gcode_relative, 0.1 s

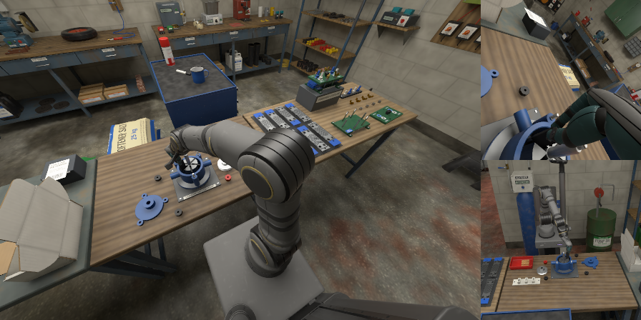R 474 170 157, 2 -1 -100, 91 42 2, 0, tips 13 31 105, 14 44 106, 6 37 56. Base. Camera 7 125 659, 56 -28 -78, -45 -89 0

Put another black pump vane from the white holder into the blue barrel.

G91 G1 X-0.4 Y0.1 Z-0.4
